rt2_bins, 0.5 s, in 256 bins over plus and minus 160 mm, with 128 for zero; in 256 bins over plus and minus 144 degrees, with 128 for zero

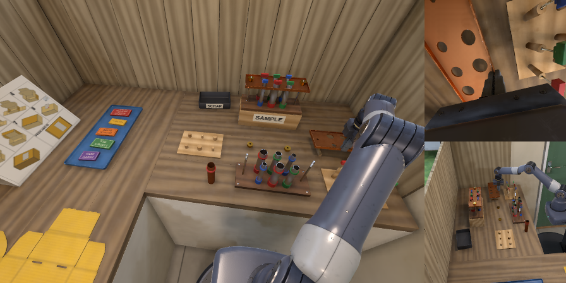R 620 -313 88, -1 0 -100, -100 -4 1, 2. Base. Camera 20 165 702, 66 11 -75, 17 -99 0

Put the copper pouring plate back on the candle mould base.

0 128 128 131 128 128 128 255 128 128 128
